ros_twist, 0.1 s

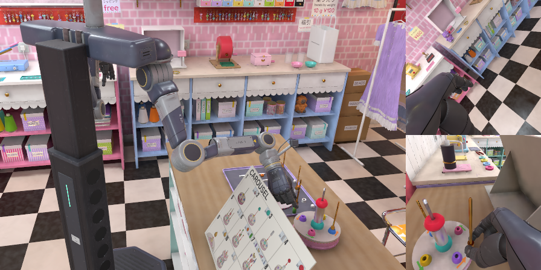R 200 -721 112, 20 -55 -81, -94 -34 0, 1, tips 15 36 124, 16 59 125, 7 45 62, -10 42 56, -22 42 51. L 410 368 289, 0 0 -100, -92 -39 1, 96, tips 15 12 123, 21 -106 124, 4 -106 125, -13 -107 122, -28 -104 102. Base. Camera -823 -962 858, 77 47 -44, 53 -85 3

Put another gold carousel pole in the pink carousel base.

right_twist: {linear: {x: -0.099, y: -0.148, z: -0.044}, angular: {x: 0.00, y: 0.04, z: -0.15}}
right_gripper: {position: 0.000}
right_thumb: {thumb_x: 0.000, thumb_y: 0.000, thumb_z: 0.000}
right_index: {index_x: 0.000, index_y: 0.000, index_z: 0.000}
right_middle: {middle_x: 0.000, middle_y: 0.000, middle_z: 0.000}
right_ring: {ring_x: 0.000, ring_y: 0.000, ring_z: 0.000}
right_little: {little_x: 0.000, little_y: 0.000, little_z: 0.000}
left_twist: {linear: {x: 0.000, y: 0.000, z: 0.000}, angular: {x: 0.00, y: 0.00, z: 0.00}}
left_gripper: {position: 0.096}
left_thumb: {thumb_x: 0.000, thumb_y: 0.000, thumb_z: 0.000}
left_index: {index_x: 0.000, index_y: 0.000, index_z: 0.000}
left_middle: {middle_x: 0.000, middle_y: 0.000, middle_z: 0.000}
left_ring: {ring_x: 0.000, ring_y: 0.000, ring_z: 0.000}
left_little: {little_x: 0.000, little_y: 0.000, little_z: 0.000}
cmd_vel: {linear: {x: 0.000, y: 0.000}, angular: {z: 0.00}}
